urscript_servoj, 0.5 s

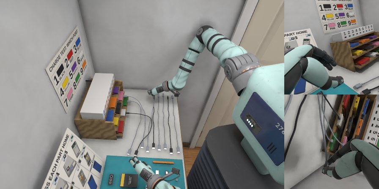R joints -11 92 -49 113 127 58 -121, 293 -559 86, 29 -73 -62, 92 38 -2, 1, tips 13 30 105, 13 50 106, 5 37 55. L joints 44 28 -66 91 12 -13 80, 449 -99 142, 3 -72 -69, -78 42 -47, 26, tips 13 -20 104, 18 -58 105, 4 -58 105. Torso joints 325. Base. Camera 505 225 875, -14 -69 -71, -98 19 0
servoj([-0.1858, 1.6124, -0.8494, 1.9796, 2.2193, 1.0073, -2.1187]) # right
rq_move(252) # right
set_thumb([0.013, 0.030, 0.105]) # right
set_index([0.013, 0.050, 0.106]) # right
set_middle([0.005, 0.037, 0.055]) # right
servoj([0.7702, 0.4833, -1.1595, 1.5879, 0.2065, -0.2286, 1.3892]) # left
rq_move(174) # left
set_thumb([0.013, -0.020, 0.104]) # left
set_index([0.018, -0.058, 0.105]) # left
set_middle([0.004, -0.058, 0.105]) # left
set_torso([0.325])
set_base([0.000, 0.000, 0.0000])

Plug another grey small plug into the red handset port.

servoj([-0.2265, 1.7264, -0.8168, 1.9724, 1.8937, 0.7336, -1.7832]) # right
rq_move(255) # right
set_thumb([0.014, 0.039, 0.102]) # right
set_index([0.015, 0.039, 0.102]) # right
set_middle([0.005, 0.037, 0.054]) # right
rq_move(172) # left
set_index([0.018, -0.059, 0.105]) # left
set_base([0.000, 0.000, -0.0003])
